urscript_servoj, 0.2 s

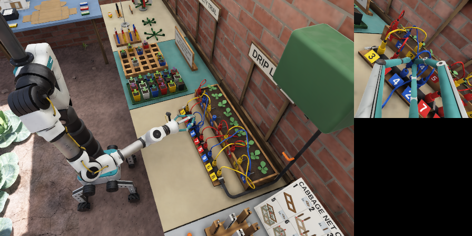R joints 15 24 -41 83 -29 -6 142, 709 -51 108, 85 47 -23, 50 -86 9, 8, tips 0 -14 199, 5 6 198, -5 7 197. Torso joints 426. Base. Camera 476 -849 1156, 10 61 -79, 98 -18 -1
servoj([0.2626, 0.4161, -0.7161, 1.4479, -0.5035, -0.1030, 2.4820])
rq_move(244)
set_thumb([0.000, -0.014, 0.199])
set_index([0.005, 0.006, 0.198])
set_middle([-0.005, 0.007, 0.197])
set_torso([0.426])
set_base([0.000, 0.000, 0.0000])

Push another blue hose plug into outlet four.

servoj([0.2695, 0.4041, -0.7040, 1.4183, -0.5004, -0.0824, 2.4715])
rq_move(255)
set_thumb([0.000, 0.001, 0.194])
set_index([-0.006, -0.004, 0.192])
set_middle([0.005, -0.003, 0.192])
